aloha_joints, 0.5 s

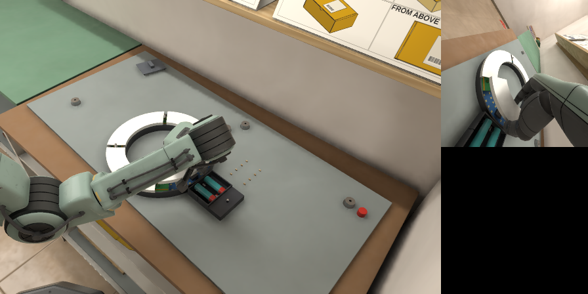R joints 30 18 96 46 -110 -110, 572 -119 840, 37 0 -93, -1 100 0, 26, tips 20 25 148, 19 87 150, 8 54 76, -13 51 68. Torso joints 615. Base. Camera 168 -549 1510, 53 45 -72, 68 -73 5
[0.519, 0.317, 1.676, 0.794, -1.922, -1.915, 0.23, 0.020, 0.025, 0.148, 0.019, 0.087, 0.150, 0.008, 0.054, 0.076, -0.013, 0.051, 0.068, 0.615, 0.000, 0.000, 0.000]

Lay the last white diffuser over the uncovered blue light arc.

[0.524, 0.317, 1.656, 0.793, -1.924, -1.944, 0.10, 0.022, 0.055, 0.140, 0.024, 0.056, 0.141, 0.008, 0.054, 0.076, -0.013, 0.051, 0.068, 0.615, 0.000, 0.000, 0.000]
